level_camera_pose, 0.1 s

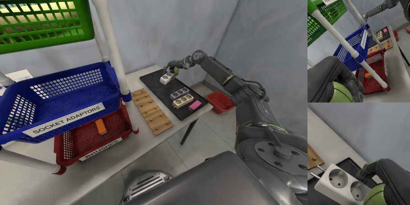R 104 403 613, -26 96 11, -76 -27 59, 42, tips 15 16 124, 24 74 125, 7 74 125, -10 41 57, -22 41 52. L -458 189 -74, 19 95 24, -58 30 -75, 0, tips 21 -44 80, 17 -48 124, 6 -44 74, -10 -40 66, -22 -39 59. Base. Head -22 48. Camera 530, 0 74 67, 100 0 0
R526601403474596511424473559042t500500500i500500500m500500500r500500500l500500500 L386547231519595524442530425000t500500500i500500500m500500500r500500500l500500500 B500500500 E500500

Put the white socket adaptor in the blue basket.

R519591394466594507417467545028t501521496i499490498m500490497r499501499l500501499 L385547231519595523442530425000t501499500
